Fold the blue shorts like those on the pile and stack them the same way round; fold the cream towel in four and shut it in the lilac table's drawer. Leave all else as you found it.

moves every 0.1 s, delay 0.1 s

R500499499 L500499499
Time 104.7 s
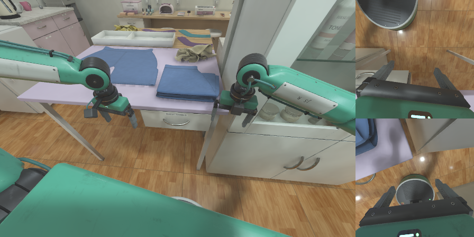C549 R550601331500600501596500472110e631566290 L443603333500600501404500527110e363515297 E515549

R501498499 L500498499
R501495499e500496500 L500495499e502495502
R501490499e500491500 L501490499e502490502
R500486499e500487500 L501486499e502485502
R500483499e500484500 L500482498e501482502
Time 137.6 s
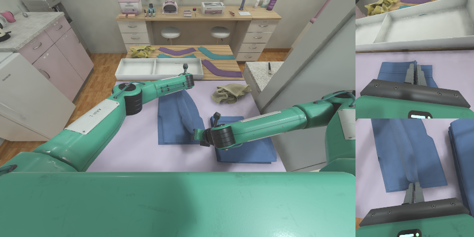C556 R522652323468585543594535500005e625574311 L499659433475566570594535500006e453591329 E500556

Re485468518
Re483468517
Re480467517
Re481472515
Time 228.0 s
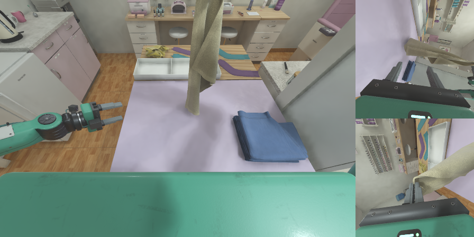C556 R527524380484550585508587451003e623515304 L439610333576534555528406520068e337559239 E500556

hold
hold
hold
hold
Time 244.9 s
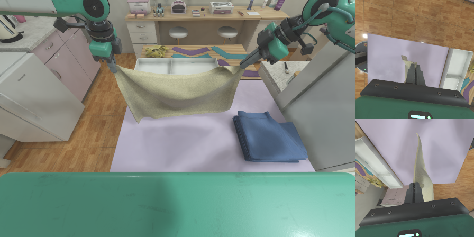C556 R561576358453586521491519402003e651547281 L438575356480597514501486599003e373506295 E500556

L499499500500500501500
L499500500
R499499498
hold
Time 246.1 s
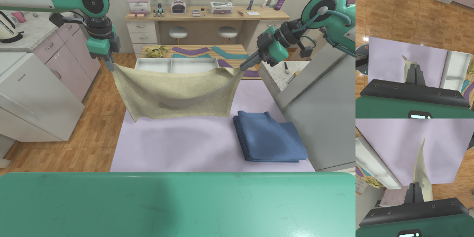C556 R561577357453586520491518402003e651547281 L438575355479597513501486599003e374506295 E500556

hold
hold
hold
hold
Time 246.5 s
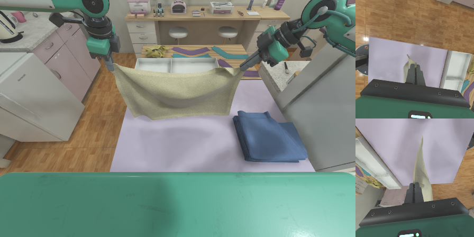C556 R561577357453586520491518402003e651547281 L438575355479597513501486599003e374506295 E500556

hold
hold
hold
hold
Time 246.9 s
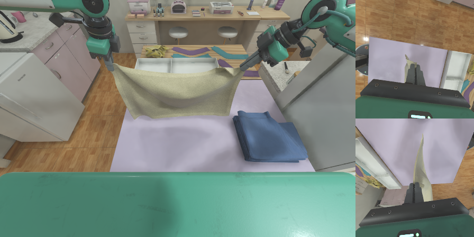C556 R561577357453586520491518402003e651547281 L438575355479597513501486599003e374506295 E500556

hold
hold
hold
hold
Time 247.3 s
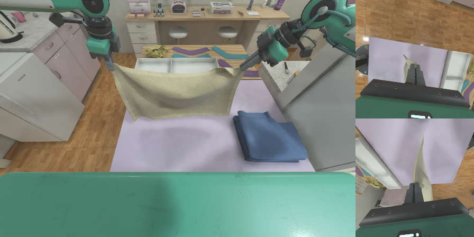C556 R561577357453586520491518402003e651547281 L438575355479597513501486599003e374506295 E500556

hold
hold
hold
hold
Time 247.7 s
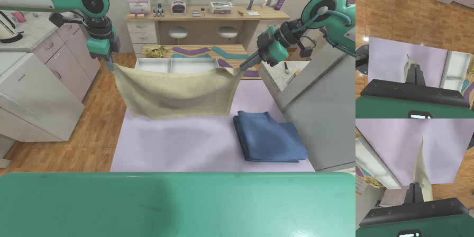C556 R561577357453586520491518402003e651547281 L438575355479597513501486599003e374506295 E500556

hold
hold
hold
hold
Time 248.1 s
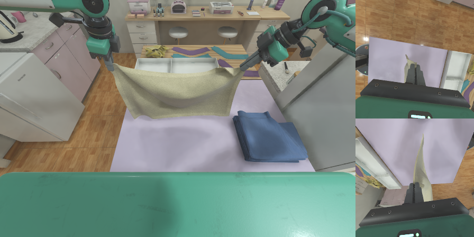C556 R561577357453586520491518402003e651547281 L438575355479597513501486599003e374506295 E500556

hold
hold
hold
hold
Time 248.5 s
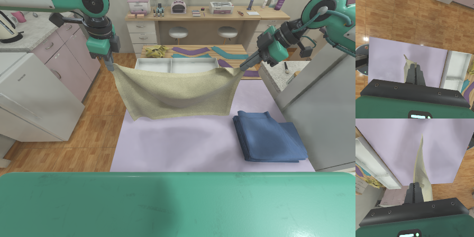C556 R561577357453586520491518402003e651547281 L438575355479597513501486599003e374506295 E500556

hold
hold
hold
hold
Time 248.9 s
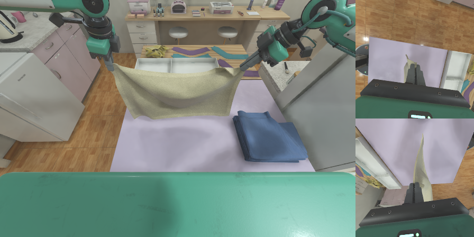C556 R561577357453586520491518402003e651547281 L438575355479597513501486599003e374506295 E500556

hold
R500501488497499499500 L498500488498500499500
R501503477494497498500 L498500478496499498500e493500493
R501503472493496498500 L498500473495499497500e493500492
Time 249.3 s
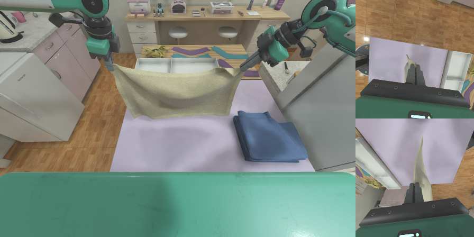C556 R561578354454587517492515402003e651547279 L437575352480597511501489599003e372506293 E500556

R501503471492496498500 L498500473494499498500
R501504472492497498500 L497501474494499498500
R501504473492497498500 L498501474494499498500
R501503473492496497500 L498501474494499498500
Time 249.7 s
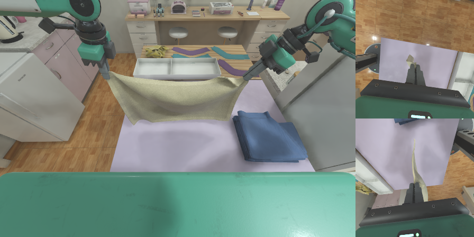C556 R562580343456589506497505400003e653548277 L437576342483598503499497600003e368508290 E500556

R501503472493496497500 L498500474494500498500e493503493
R501503472493497498500 L498500474493500498500e493502492
R502503472493497498500e502499494 L498500474493499498500e493503493
R502504474493497498500e502498494 L498501474494499499500e493504494
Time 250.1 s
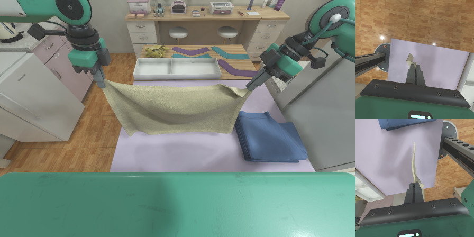C556 R562581332459591494502494400003e654548274 L436576331486599494499506600003e365509286 E500556

R500504476495497499500 L499502475495499499500e495503496
R499504476495498499500 L499503476495499500500e496502497
R500504475495498499500 L499502476495499500500e496502496
R500505475495498499500 L499502476495499500500e496503496
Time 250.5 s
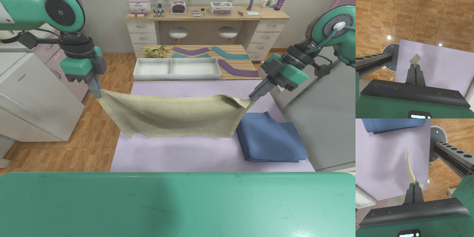C556 R563584321461591485505487401003e655549271 L436578321486598487498513599003e362510284 E500556

R500504476496498499500 L499502476495499500500e496502496
R500504476496498499500 L499502476495499500500
R500504476495498499500 L499503476495500500500
R500504476495498499500 L500502476495500500500
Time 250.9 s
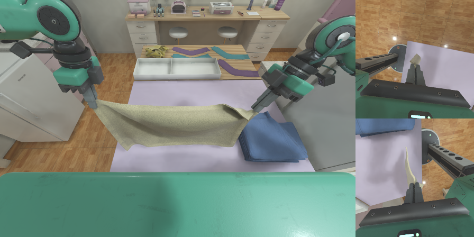C556 R563586311462590479508480402003e657550267 L436579311487597480497520598003e360511282 E500556

R500505479496498499500 L500503479495499500500
R500508493 L499506492
R500511508498499500500 L499510508
R500512517 L500512517499500499500e506501511
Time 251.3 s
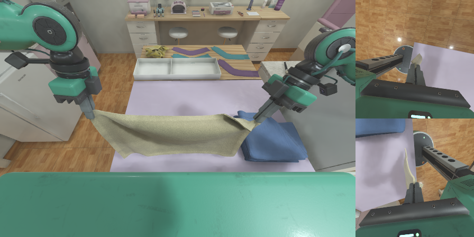C556 R563589306464589474510476403003e657551267 L435581306487596475496525597003e360513283 E500556

R500512518 L500513518
R500512516 L500512516499500500500
R500512515 L499511514
R499511515500500500500 L499511515
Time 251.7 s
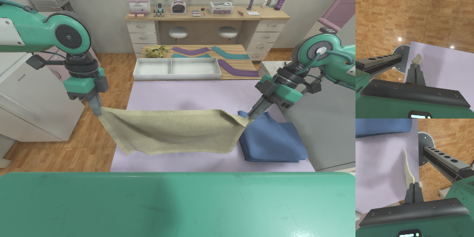C556 R563595314464589473510475404003e655552271 L436587313487595473496527596003e362514287 E500556

R499512516499500500500 L499513516
R500516518 L500517520
R500519519 L500521523499500500500e505518520
R500520520500499499500 L500524523e506521521
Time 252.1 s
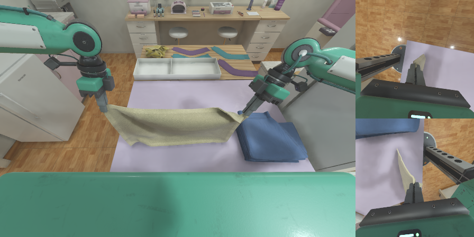C556 R563601322464589472511474404003e653554277 L436594322487595473496527596003e365519294 E500556

R499521520e492502518 L500524523e508516519
R499521520499500500500 L500523523e510511518
R500520520 L499523523500500500500e511510518
R500520519 L499524523e512511518
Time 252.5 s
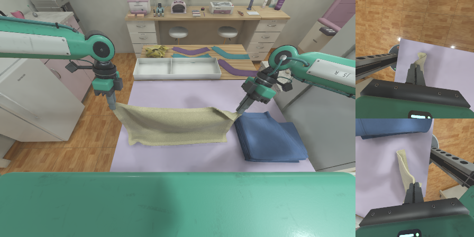C556 R563611331464589470511472405003e650555284 L436604332487595472496528596003e368524302 E500556

R500521520 L500524524499500500500e512512518
R500521520 L500524523e512514518
R499521520499499500500 L500524523e512513517
R499520520 L500524523e514513517
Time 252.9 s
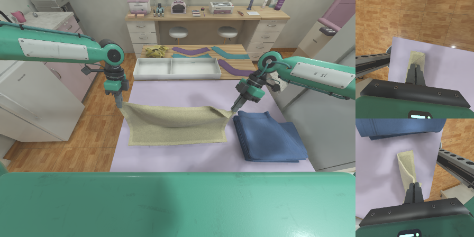C556 R563620340464588470511472405003e646558291 L436615343487595470496529595003e373530309 E500556

R500520520 L499523523500499500500e515514517
R500520520 L500523523e515516517
R499521519 L500523524499500500500
R500521519499500500500 L500524523e511527515
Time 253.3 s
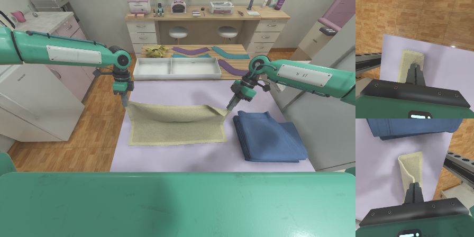C556 R563629349464588469512471405003e641562297 L436626354487594470495530595003e380536316 E500556

R500522520 L500524523e511529514
R499521520 L499524523
R499521520500500499500 L499523523500500499500
R500521520 L500523522
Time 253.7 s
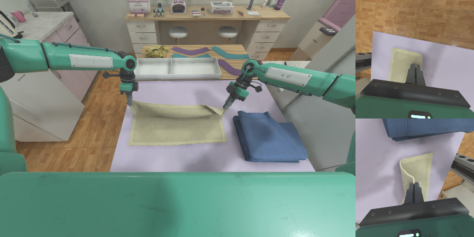C556 R563639358464588468512470405003e635567304 L436636364487594469495531595003e385546321 E500556

R499522520500499500500 L500524522500500500500
R499521520 L500524523
R500521520499500500500 L500523523499500500500e525521514
R500521520 L500523522e526520514
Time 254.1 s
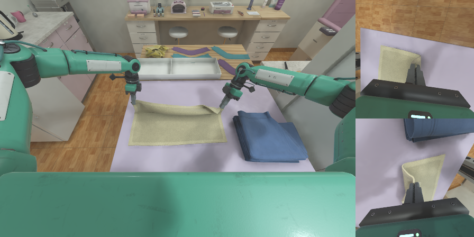C556 R563649367465587467513469406003e627572310 L436647374487594468495532595003e393555326 E500556

R500522519 L500523522
R500521519 L500523523500500500500
R499520520 L500523523
R499522520499499500500 L500524522500500500500
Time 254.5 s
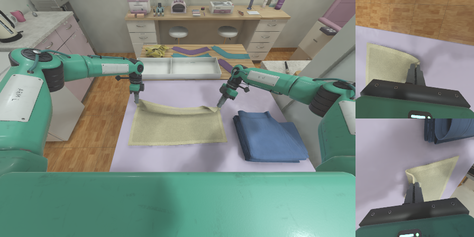C556 R563658376464587466512469406003e618578316 L435657385488593467495533594003e404565330 E500556

R499520519 L500522521
R499512510 L500513513
R500503502
L499498498
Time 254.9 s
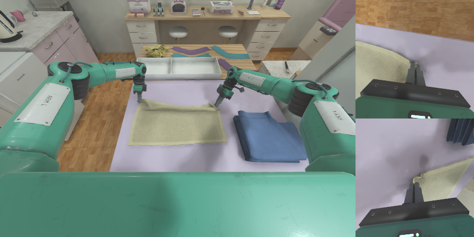C557 R563665383465587465513467406003e610582319 L436665392488593466495533594003e412572331 E500556

hold
L499499498499500500500
L500500499
R499499500
